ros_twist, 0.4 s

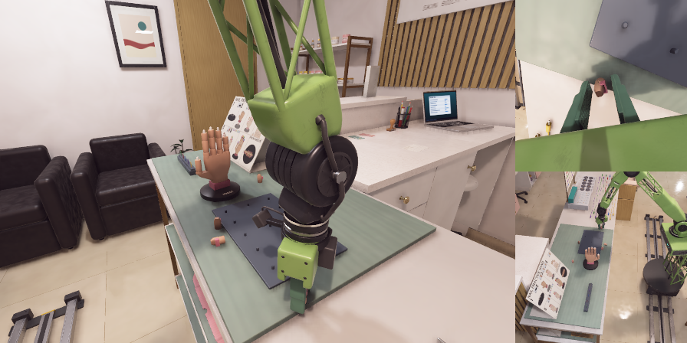R 762 -173 17, 0 0 -100, 91 41 0, 33. Base. Camera 525 -340 362, 61 70 -37, 74 -67 -3

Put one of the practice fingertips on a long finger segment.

twist: {linear: {x: -0.002, y: -0.001, z: 0.001}, angular: {x: 0.00, y: 0.00, z: 0.00}}
gripper: {position: 0.000}
cmd_vel: {linear: {x: 0.000, y: 0.000}, angular: {z: 0.000}}
